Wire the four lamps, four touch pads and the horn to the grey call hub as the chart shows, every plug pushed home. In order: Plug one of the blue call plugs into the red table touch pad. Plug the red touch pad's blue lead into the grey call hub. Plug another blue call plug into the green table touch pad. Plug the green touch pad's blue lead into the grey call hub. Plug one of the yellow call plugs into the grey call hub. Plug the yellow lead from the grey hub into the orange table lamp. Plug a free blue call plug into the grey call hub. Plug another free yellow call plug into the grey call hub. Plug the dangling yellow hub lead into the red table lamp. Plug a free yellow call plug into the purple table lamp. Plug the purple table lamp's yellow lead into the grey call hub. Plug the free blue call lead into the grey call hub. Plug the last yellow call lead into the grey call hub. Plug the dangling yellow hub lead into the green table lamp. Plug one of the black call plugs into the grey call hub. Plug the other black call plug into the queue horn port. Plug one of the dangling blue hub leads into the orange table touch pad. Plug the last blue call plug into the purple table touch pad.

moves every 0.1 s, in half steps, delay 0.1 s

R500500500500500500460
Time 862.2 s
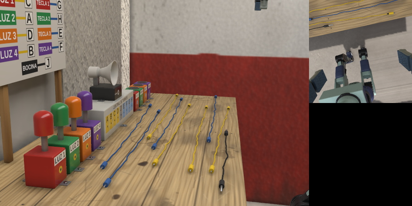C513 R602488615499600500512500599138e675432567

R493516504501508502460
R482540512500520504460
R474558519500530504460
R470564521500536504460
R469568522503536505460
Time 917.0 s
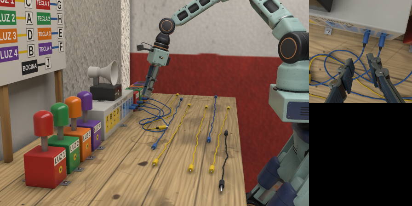C513 R492573622472596490465499593029e588464625

R500502450500462500500
R500502450500462500500
R500500450500462500500
R501500452500462500500
R501500452500462500500
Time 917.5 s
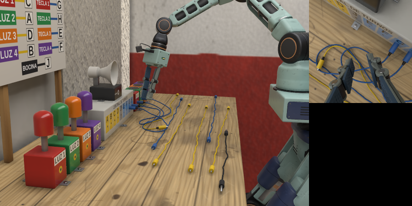C513 R492573610478596482436499577029e587467627

R500502450499462498500
R498502451499464498500
R498500451500464500500e481522506
R499500448500462500500
R499500448500462500500
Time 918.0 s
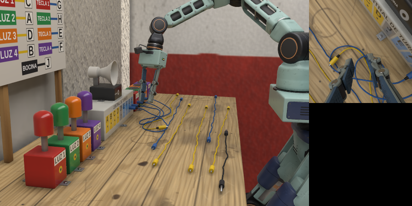C513 R492573595487596475412500547029e581473628

R499502448500462500500
R500502450500462500500
R500500450500462500500
R500500450500462500500
R500500450500462500500
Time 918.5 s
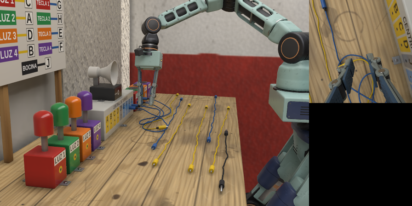C513 R492574583496596473401500517029e574477626

R500502450500464500500
R499502448501464502500
R498500446501462502500
R500500450500462500500
R500502450500464500500e465524478
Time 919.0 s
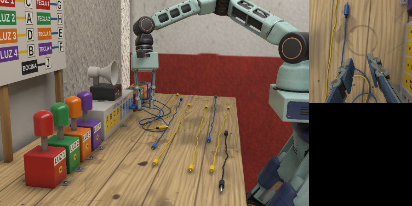C513 R492574567506596474403500477029e564482619

R499502448500464500500
R500502445500462500500
R500500445501462502500
R502500449501462502500
R499500448500462500500
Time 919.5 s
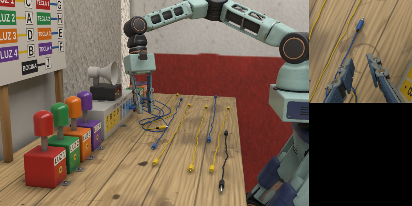C513 R492574555514596477414500448029e556486613

R499502448500464500500
R501502447500462500500
R501502447501462502500
R499502448499464503500
R501502447498464501500e474522457
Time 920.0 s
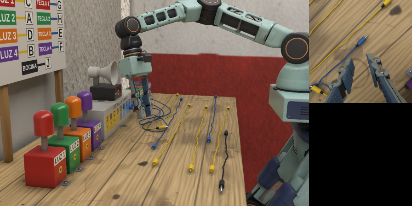C513 R492574539521596485441500419029e547491598

R502500449500462500500e474524453
R499502448501462502500
R500502445501462502500
R501502447500464500500
R502502446500466500500
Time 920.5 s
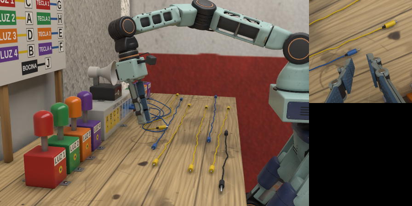C513 R492575524525596493473500404029e541496583

R501502447501472502500
R502500458499482503500
R500500479500492500500
R499500498
hold
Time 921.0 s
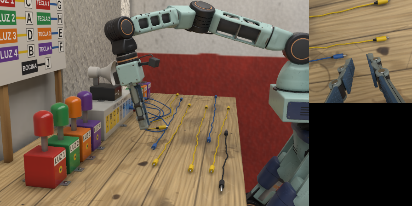C513 R492575515526597498491500400029e539497575

hold
B500499500
B500496500
B499492500
B499487500
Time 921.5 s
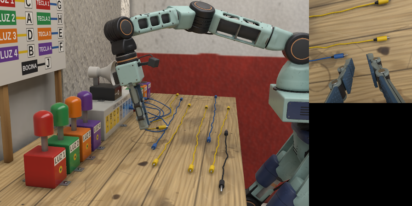C513 R492575515526597498491500400029e539497575

B499482500
B499478500
B498475500
B498472500
B498469500
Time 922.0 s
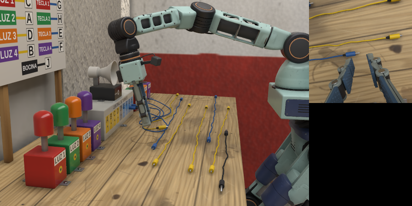C513 R495575527526597498491500400029e541497588

B498466500
B498465500
B498464500
B497462500
B497462500
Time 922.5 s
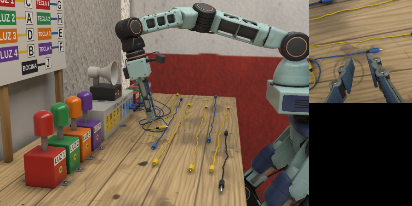C513 R498575545526597498491500400029e545497607

B497463500
B498464500
B498464500
B498466500
B498469500
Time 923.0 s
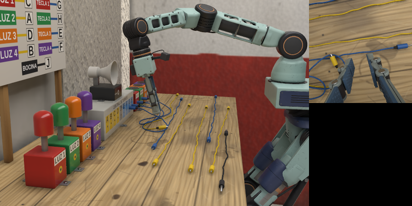C513 R502575565526597498491500400030e549497627

B498472500
B498475500
B499478500
B499483500
B499487500
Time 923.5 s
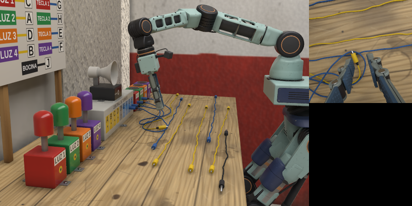C513 R505575578526597498491500400029e551497639

B499491500
hold
hold
hold
hold
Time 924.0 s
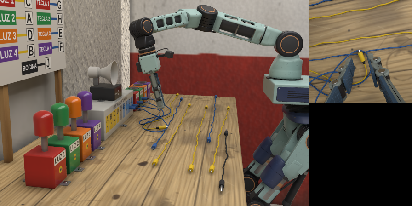C513 R505575581526597498491500400029e552497641

hold
R501524502500494496495
R500548504500490491500
R498564505498488488500
R498562505499488489500
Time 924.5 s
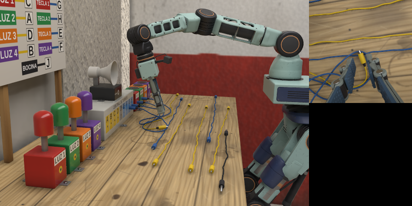C513 R505582582530595499496500400024e551501639

R500558504500490491500
R500548500500494496500
R500534500
R500524500
hold
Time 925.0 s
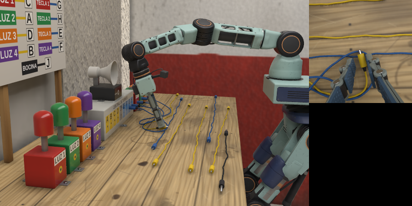C513 R505595583536593500502500400024e549512634

R500504500
hold
hold
hold
R500500500500500500475
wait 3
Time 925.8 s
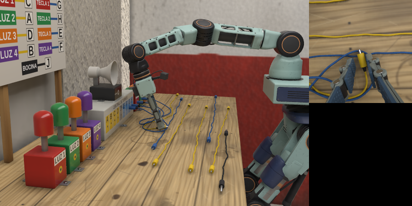C513 R505595583536593500502500400024e549512635

hold
hold
hold
hold
hold
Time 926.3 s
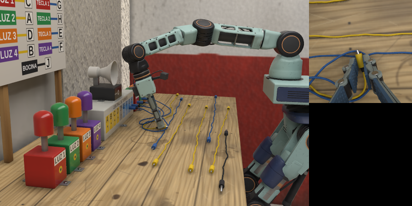C513 R505595583536593500502500400012e549512635

hold
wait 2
R496480500500502500500
R491464500500508500500
R489468501500520500500
R490484503500532500500e502496524
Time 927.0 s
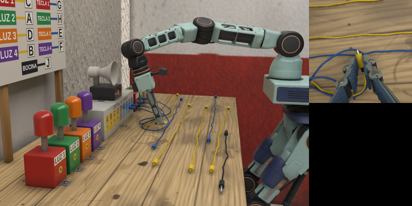C513 R504590583535593498494500400012e549509635

R492492502500538500500e504494532
R492492502500538500500e506490531
R492492502501540502500e505488534
R492490502501540502500e506488536
R493492504500540500500
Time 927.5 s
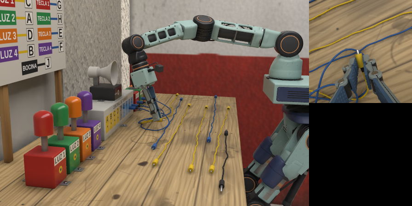C513 R502588583532594487462500407012e550508642

R492492502500538500500
R490494503500538500500
R490492503501538502500
R492492502501540502500
R492492502500540500500
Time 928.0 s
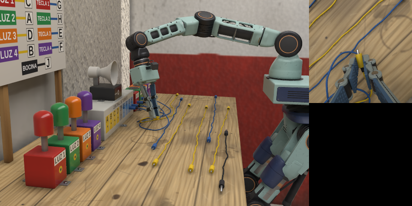C513 R499586584523594476429500430012e552502652

R492494502500538500500
R492494502500538500500
R491494500500538500500
R491494500500538500500e511482519
R491494500503538501500e511480517
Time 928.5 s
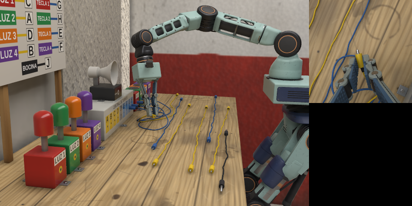C513 R497585584514594470410500457012e555497656

R494494501503540501500
R494494501502540499500
R492494502500538500500
R491494500500538500500
R493494499502538499500
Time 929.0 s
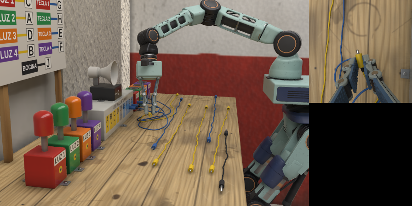C513 R495583584501595468400500496012e558489660

R493494499502538499500
R493496499502538499500
R491496500502538499500
R491496500502538499500
R491494500503540501500
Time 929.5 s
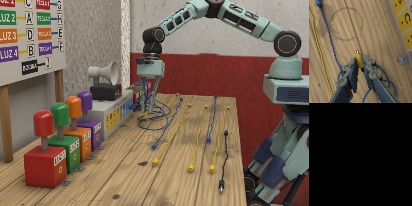C513 R492581584491595471405500532012e561481656

R492494498502540499500
R490496499502540499500e508476477
R490498499502538499500
R491498500502538499500
R490494499502540499500
